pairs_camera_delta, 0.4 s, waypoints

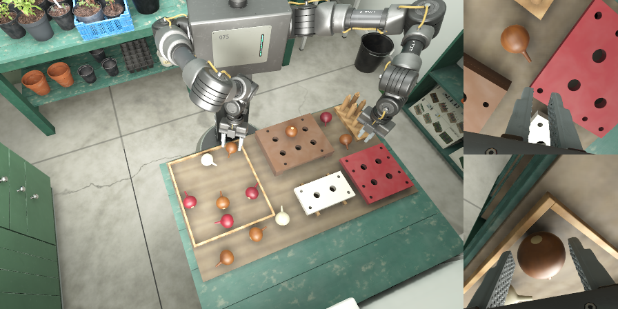R 0 -38 1187, -9 74 67, 97 23 -13, 62. L 507 -69 1062, 0 48 88, 68 64 -35, 19. Base. Camera 1068, 0 -48 -88

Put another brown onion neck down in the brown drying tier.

R: position x=+0 y=+2 z=+1 rotation rx=+0.0 ry=+0.3 rz=+0.4 grip=-17 | L: position x=+0 y=+0 z=+0 | base forward=+0 left=+0 turn_left=+0.0
